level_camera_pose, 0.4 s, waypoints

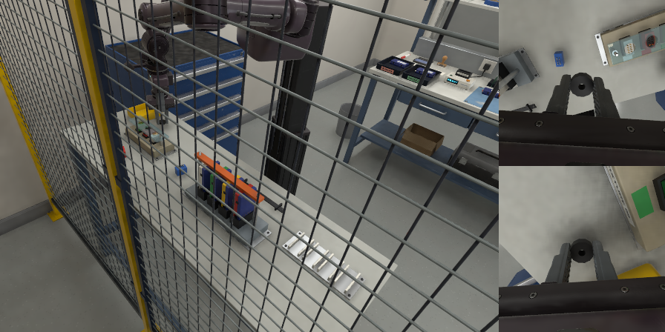R -320 783 1267, 0 100 0, -93 0 -36, 27. L -252 553 992, 0 100 0, -36 0 93, 28. Base. Camera 1651, 6 62 78, 100 -9 0
R420696567500600500407500464027 L437638498500600500464500593028 B500500500

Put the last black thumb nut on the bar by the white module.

R420659567500600500407500464018 L437638498500600500464500593018
